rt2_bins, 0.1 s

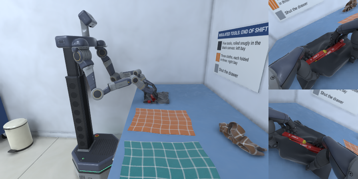R 572 -60 840, 6 29 -95, 99 6 8, 79, tips 12 1 126, 21 94 127, 4 96 126, -13 97 121, -28 97 106. L 572 60 840, 7 -29 -95, -99 5 -9, 59, tips 14 -12 125, 21 -87 126, 4 -85 125, -12 -83 122, -27 -80 110. Base. Camera 587 -1226 1282, -12 95 -30, 99 12 -4

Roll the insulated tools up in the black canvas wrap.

0 128 128 128 128 128 128 85 128 128 128 127 127 127 128 128 128 128 128 128 128 128 128 128 128 128 128 128 128 143 128 126 128 128 129 128 128 129 128 128 128 128 128 128 128 128 128 128
